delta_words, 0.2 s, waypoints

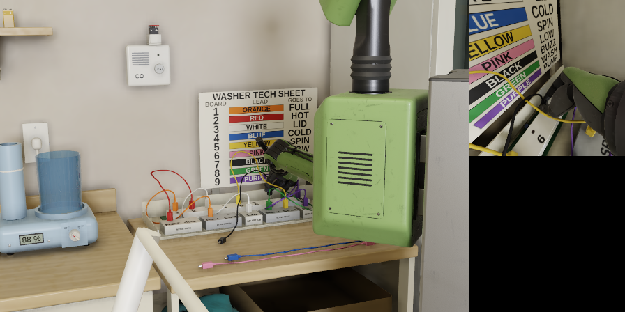R 109 466 1912, -44 75 50, 77 3 64, 2, tips 15 34 124, 16 58 126, 7 44 66, -10 42 58. Base. Camera 542, 0 19 98, 100 1 0

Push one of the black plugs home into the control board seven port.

R left 3 down 13 near 1 tipaway 0 close 2t501505499i501493498m500500500r500500499 B500500500
